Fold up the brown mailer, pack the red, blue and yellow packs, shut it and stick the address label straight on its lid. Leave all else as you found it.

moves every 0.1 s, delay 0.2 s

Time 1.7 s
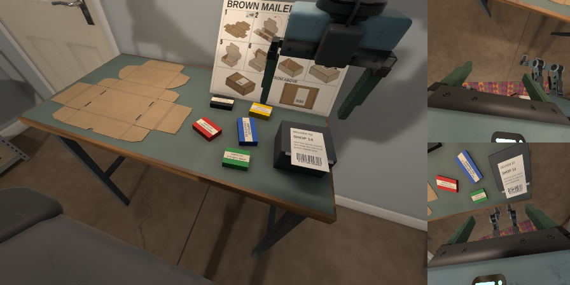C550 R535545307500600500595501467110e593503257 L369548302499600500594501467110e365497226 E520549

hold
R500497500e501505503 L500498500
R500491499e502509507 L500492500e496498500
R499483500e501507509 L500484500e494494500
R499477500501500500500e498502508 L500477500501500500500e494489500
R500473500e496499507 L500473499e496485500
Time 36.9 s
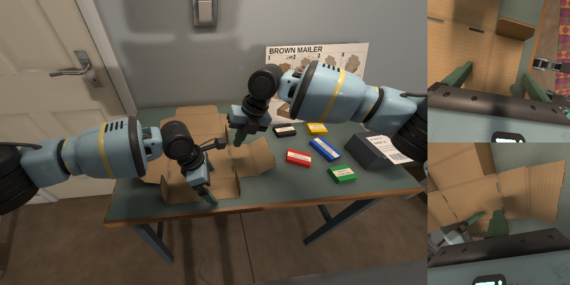C547 R514604344476597497597524511000e591549303 L498624319538593500509496400109e409562286 E494547

R526454500502486499508
R515456494503477500518
R505474488504470499500e506486497
R500494483505466499528e504494498
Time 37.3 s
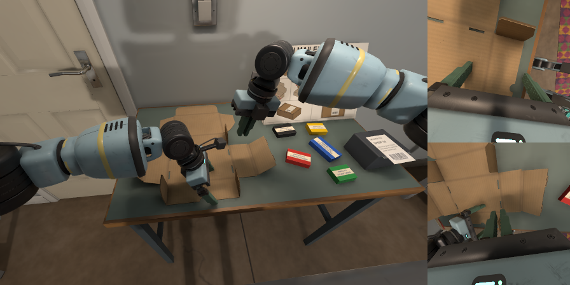C547 R522587343478598496593522531011e596542301 L498624319538593500509496401109e409562286 E494547

R498506481505466498500
R498510481506466498522
R497513480506465498500
R497514480505466498520
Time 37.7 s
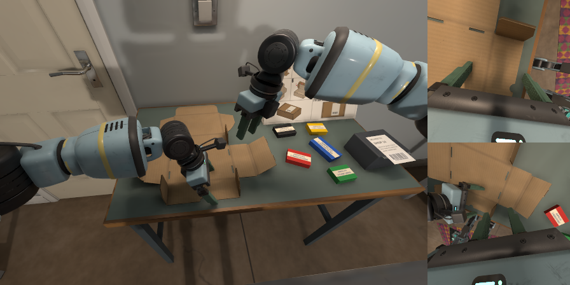C547 R521587335484599495565514575053e597542301 L498624319538593500509496400109e409562286 E494547

R497517479505466498500e500505500
R497523478505466498518e502506499
R497534476505466498500
R497541476505468498500
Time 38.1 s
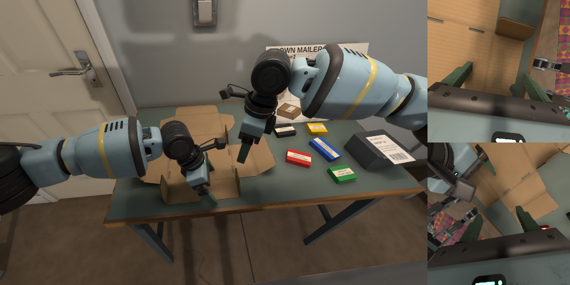C547 R520595325489599497519505598086e598544301 L498624319538593500509496400109e409562286 E494547

R498528484503480499500
R499510495501493500500
hold
hold
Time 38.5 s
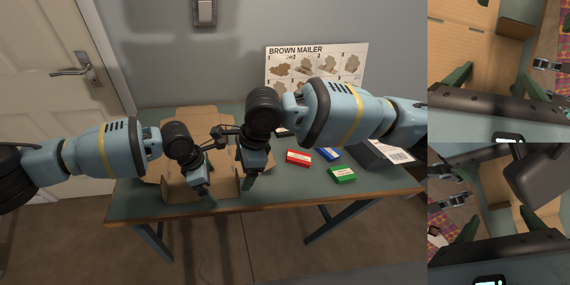C547 R519606318492600499488500599088e598550300 L498624319538593500509496400109e409562286 E494547

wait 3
R501500502
hold
hold
R500500501
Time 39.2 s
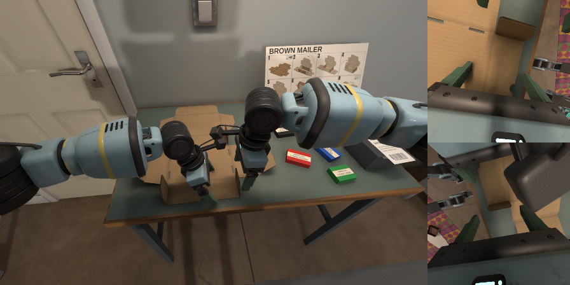C547 R519606319492600499489500599088e598550300 L498624319538593500509496400109e409562286 E494547

hold
R507496500498508502492
R521489499493521504500
R531487501489531506488
R532489506488534506500e533497480
